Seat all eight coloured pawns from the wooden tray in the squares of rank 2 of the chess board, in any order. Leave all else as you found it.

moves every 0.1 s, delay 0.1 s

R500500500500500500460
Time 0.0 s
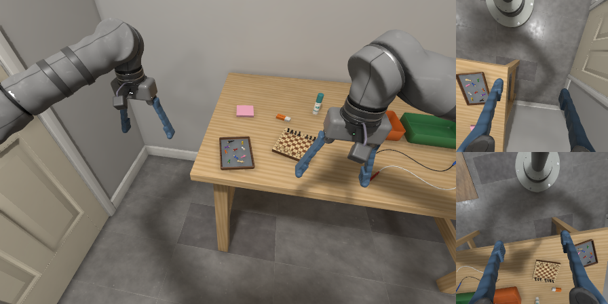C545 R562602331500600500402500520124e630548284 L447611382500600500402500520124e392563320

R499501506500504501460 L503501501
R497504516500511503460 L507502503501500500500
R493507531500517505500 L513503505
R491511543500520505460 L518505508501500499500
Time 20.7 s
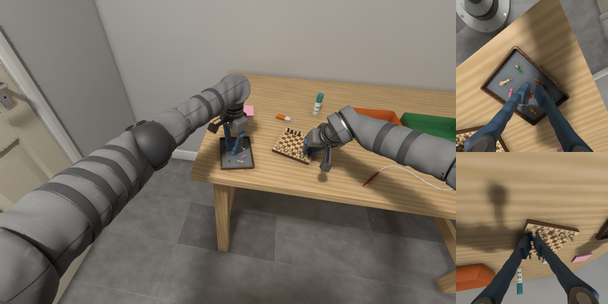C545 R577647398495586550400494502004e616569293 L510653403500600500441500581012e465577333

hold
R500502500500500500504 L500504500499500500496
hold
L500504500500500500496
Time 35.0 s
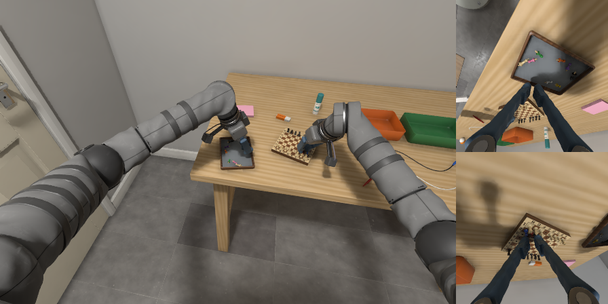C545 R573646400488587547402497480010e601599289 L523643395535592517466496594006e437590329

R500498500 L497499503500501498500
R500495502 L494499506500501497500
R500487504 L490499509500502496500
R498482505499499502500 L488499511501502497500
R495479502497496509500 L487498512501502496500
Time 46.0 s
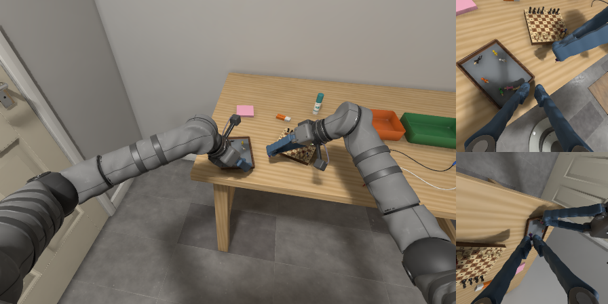C545 R541633384438572531423449463004e598606285 L519645379548583530563492423012e415597319

R538502523505507483500 L491499511473456500500
R539504522505507483500 L496500503472443496500e521493511
R538504523505506483500 L497500502473440496500
R538507522505506483500 L492500511478452502500
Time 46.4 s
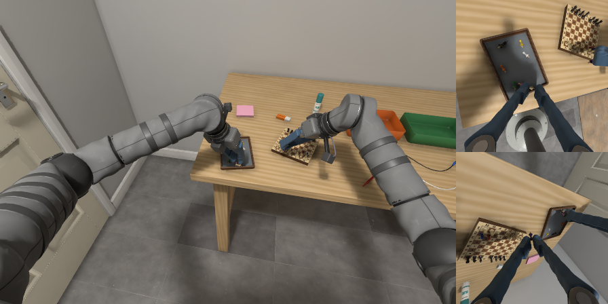C545 R553634392455580540412467467004e601601287 L514644385534592521589476461012e422592325

R537508522504506483500 L485500522483467508500
R531510518504507483500 L480502531486480513500
R524511514504506484500 L479504533487485515500
R513514508503505488500 L482508527487486517500
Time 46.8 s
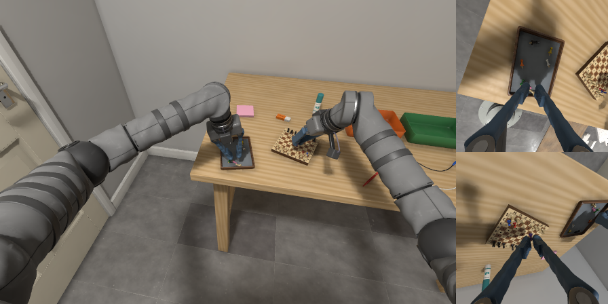C545 R566637399474585546405486472004e601597289 L510644391521597513597478511012e432586330

R507515503 L486509519489487516500
R502511501 L492508510493491512500
hold
R499502500
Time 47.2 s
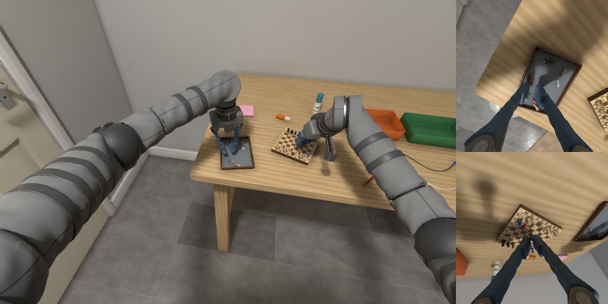C545 R569641401485586549403497476004e600598289 L505647398502600501596498527012e450579334

L499500501500500501500
hold
hold
hold
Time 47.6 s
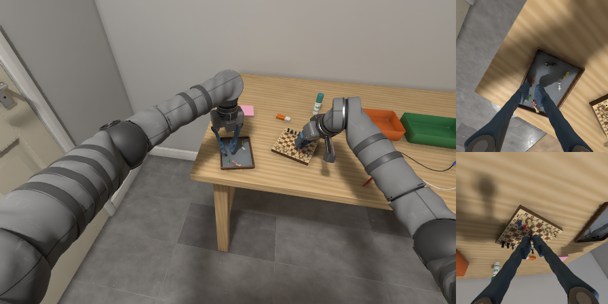C545 R569642401485586549403497476004e600598289 L505648399500600500596500528012e452578334

R499505500 L502505500500496500500
R499510500 L503509501500493500500
R499512500 L503510500500493500500
R500509500 L502508501
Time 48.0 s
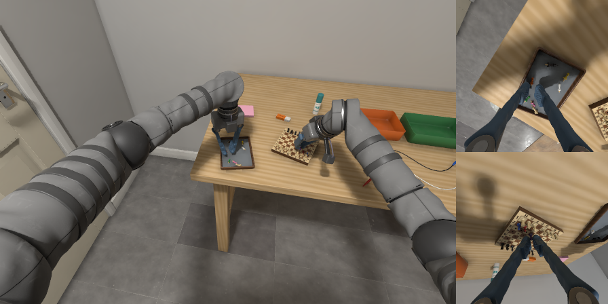C545 R569644401485586549403497476004e600599289 L505649399500600500595500532012e453579334

R500506500 L500506500
R500505500 L500505500500499500500
R500504500 L500503500500498500500
L501502501500496500500
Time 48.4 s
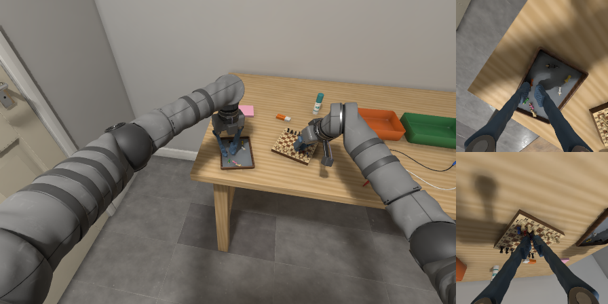C545 R569646401485586549403497476004e599600289 L506651399500600500594500535012e454580334

L502502501500494500500
L502502501500494500500
L502502501500495500500
L501503500
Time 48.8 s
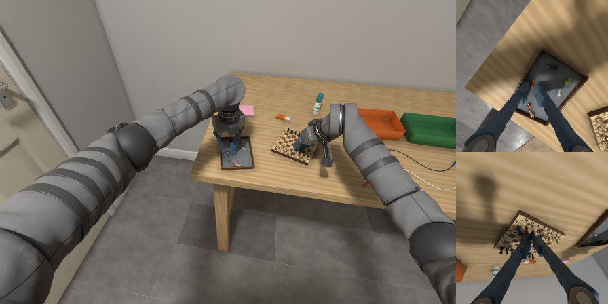C545 R569646401485586549403497476004e599600289 L506652399500600500592500540012e455580334

L501504500
L501505500501499500500
L500505500
hold
